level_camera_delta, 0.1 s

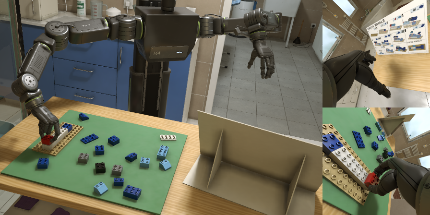R -343 686 984, -5 96 -26, 96 -2 -27, 26, tips 12 19 104, 20 57 105, 6 57 105, -9 36 47, -18 35 42. L 412 439 1183, 0 100 0, -35 0 93, 81, tips 13 10 103, 18 -89 104, 3 -90 105, -11 -90 102, -24 -88 86. Base. Camera 742, 4 47 88, 100 -9 0

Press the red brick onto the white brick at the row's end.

R500510500500500500485t503524493i499487496m499489496r500500500l500500500 L500500500500500500500 B500500500
